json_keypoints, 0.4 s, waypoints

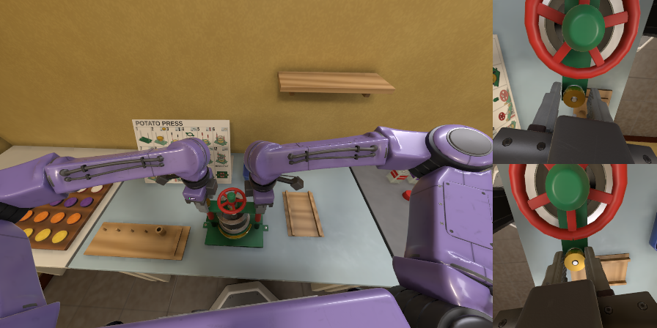R 366 -77 198, 0 0 -100, 100 -4 0, 28. L 392 91 199, 0 0 -100, -97 25 0, 39. Base. Head -6 49. Camera 128 -9 670, 66 -7 -75, -11 -99 0
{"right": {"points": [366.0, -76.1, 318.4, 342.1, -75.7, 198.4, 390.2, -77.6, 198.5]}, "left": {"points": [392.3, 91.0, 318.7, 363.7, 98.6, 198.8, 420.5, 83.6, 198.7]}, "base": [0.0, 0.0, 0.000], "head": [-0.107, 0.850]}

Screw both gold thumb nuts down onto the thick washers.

{"right": {"points": [365.6, -74.9, 318.2, 357.3, -57.6, 198.1, 374.8, -93.5, 198.3]}, "left": {"points": [392.5, 92.2, 318.6, 372.2, 71.0, 198.6, 412.4, 113.7, 198.6]}, "head": [-0.105, 0.850]}
